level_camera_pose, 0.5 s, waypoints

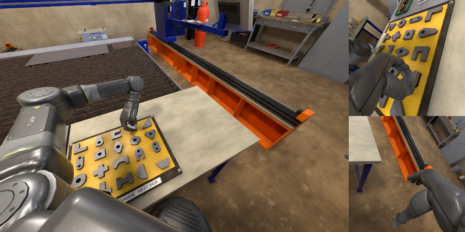R 487 328 86, 0 100 0, 34 0 94, 96, tips 15 -12 123, 21 106 124, 4 106 125, -13 107 122, -28 104 102. L -239 488 394, 0 100 0, 31 0 95, 26, tips 15 -26 124, 24 -67 125, 6 -68 125, -10 -43 56, -22 -42 51. Base. Head 20 45. Camera 1390, -1 73 68, 100 1 0
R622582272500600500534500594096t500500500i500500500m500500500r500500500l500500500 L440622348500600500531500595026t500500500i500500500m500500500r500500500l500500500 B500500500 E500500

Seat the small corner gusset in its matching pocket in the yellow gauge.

L440623349499600500531501595011t502485496i499508498m499507497l501501501
